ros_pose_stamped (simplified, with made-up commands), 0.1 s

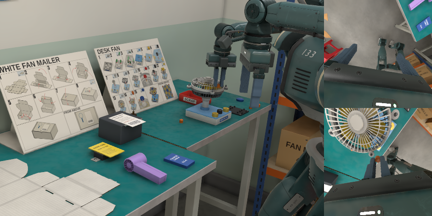R 275 -437 175, -1 -1 -100, -99 -11 1, 14. L 329 256 345, 0 0 -100, 0 -100 0, 110. Base. Camera 621 1358 679, -7 -94 -33, -100 4 8
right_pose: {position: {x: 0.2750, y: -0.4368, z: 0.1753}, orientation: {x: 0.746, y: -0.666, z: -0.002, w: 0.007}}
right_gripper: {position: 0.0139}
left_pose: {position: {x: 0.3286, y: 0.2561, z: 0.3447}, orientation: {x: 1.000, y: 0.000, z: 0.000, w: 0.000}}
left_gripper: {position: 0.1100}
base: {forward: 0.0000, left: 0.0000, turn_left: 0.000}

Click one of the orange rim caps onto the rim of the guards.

right_pose: {position: {x: 0.2867, y: -0.4386, z: 0.1727}, orientation: {x: 0.745, y: -0.667, z: -0.002, w: 0.007}}
right_gripper: {position: 0.0003}
left_pose: {position: {x: 0.3288, y: 0.2560, z: 0.3446}, orientation: {x: 1.000, y: 0.000, z: 0.000, w: 0.000}}
